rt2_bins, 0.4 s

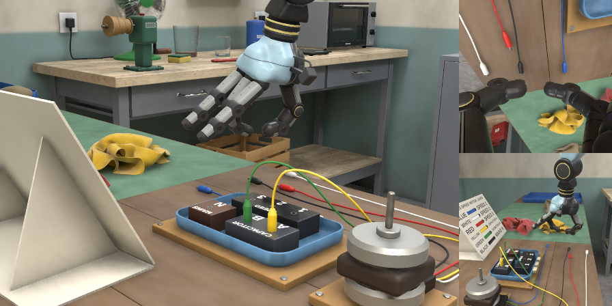R 696 -242 105, 13 -18 -97, 99 11 11, 23, tips 0 -24 158, 30 125 157, 0 22 160, -30 123 159. Base. Camera 1174 658 333, -41 -88 -25, -91 42 1

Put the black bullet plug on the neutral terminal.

0 115 110 103 90 123 127 218 128 128 128 128 128 128 128 128 128 128 128 128 128 128 128
